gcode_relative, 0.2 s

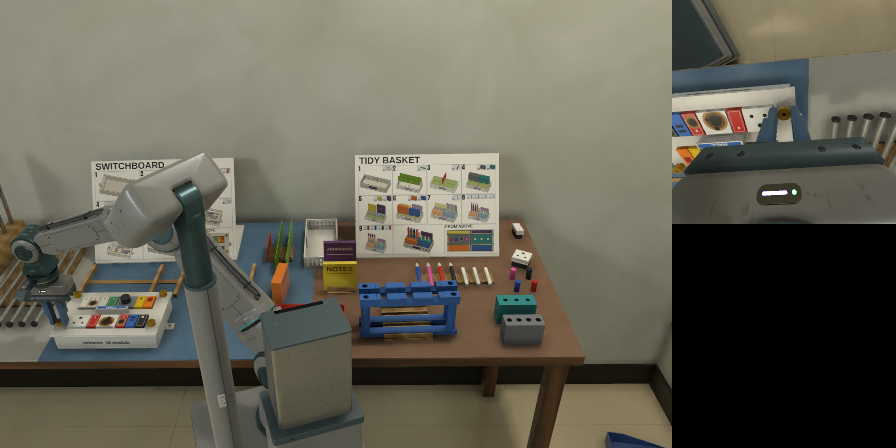R 418 492 75, 0 0 -100, 31 95 0, 19. Base. Camera -884 161 1064, 81 -24 -54, -30 -95 -2

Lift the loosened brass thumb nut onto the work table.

G91 G1 X-0.2 Y-0.2 Z2.2 A0.2 B-0.2 C25.9 S0.5
